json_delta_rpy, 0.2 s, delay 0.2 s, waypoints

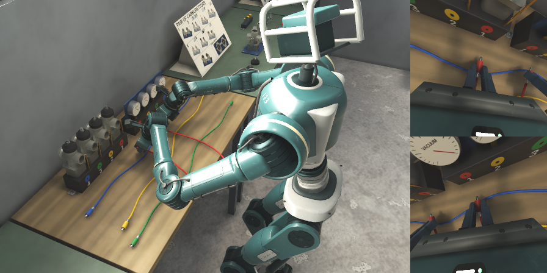R 593 -83 45, 49 14 -86, -6 -98 -19, 12. L 579 67 44, 48 -15 -87, 2 -98 18, 12. Base. Camera -90 992 1023, 31 -71 -64, -91 -40 1

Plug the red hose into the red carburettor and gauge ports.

{"right": {"position": {"x": 8.2, "y": 2.3, "z": -1.2}, "rotation": {"roll": 0.0, "pitch": -0.3, "yaw": 1.6}, "grip": 0.00}, "left": {"position": {"x": 8.6, "y": -2.4, "z": -2.0}, "rotation": {"roll": -0.6, "pitch": -0.3, "yaw": -1.5}, "grip": 0.00}, "base": {"forward": 0.1, "left": 0.0, "turn_left": 0.0}}
